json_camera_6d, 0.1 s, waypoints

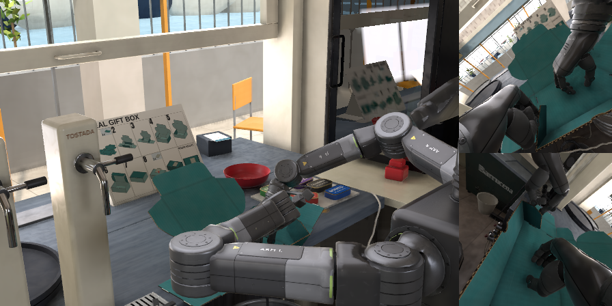R 91 265 1481, 2 95 31, -82 19 -54, 28, tips 15 26 123, 21 69 125, 4 70 125, -12 71 122, -28 74 109. L 34 257 1350, -7 88 46, 72 37 -59, 0, tips 21 -44 80, 17 -48 125, 6 -43 75, -10 -40 66, -22 -39 60. Base. Camera 729, -2 -95 -31
{"right": {"position": [0.091, 0.265, 1.481], "rotation": [0.573, 0.245, -0.783, -0.820, 0.191, -0.540], "gripper": 0.028, "thumb": [0.015, 0.026, 0.123], "index": [0.021, 0.069, 0.125], "middle": [0.004, 0.070, 0.125], "ring": [-0.012, 0.071, 0.122], "little": [-0.028, 0.074, 0.109]}, "left": {"position": [0.034, 0.257, 1.350], "rotation": [0.692, -0.294, 0.660, 0.719, 0.365, -0.591], "gripper": 0.000, "thumb": [0.021, -0.044, 0.080], "index": [0.017, -0.048, 0.125], "middle": [0.006, -0.043, 0.075], "ring": [-0.010, -0.040, 0.066], "little": [-0.022, -0.039, 0.060]}, "base": [0.000, 0.000, 0.000]}

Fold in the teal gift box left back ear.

{"right": {"position": [0.094, 0.274, 1.485], "rotation": [0.574, 0.241, -0.783, -0.818, 0.209, -0.536], "gripper": 0.030, "thumb": [0.015, 0.024, 0.124], "index": [0.021, 0.070, 0.125], "middle": [0.004, 0.070, 0.125], "ring": [-0.012, 0.072, 0.122], "little": [-0.028, 0.073, 0.109]}, "left": {"position": [-0.005, 0.268, 1.320], "rotation": [0.688, -0.351, 0.635, 0.723, 0.402, -0.562], "gripper": 0.000, "thumb": [0.022, -0.044, 0.080], "index": [0.017, -0.049, 0.124], "middle": [0.006, -0.043, 0.075], "ring": [-0.010, -0.040, 0.066], "little": [-0.022, -0.038, 0.059]}, "base": [0.000, 0.000, 0.000]}
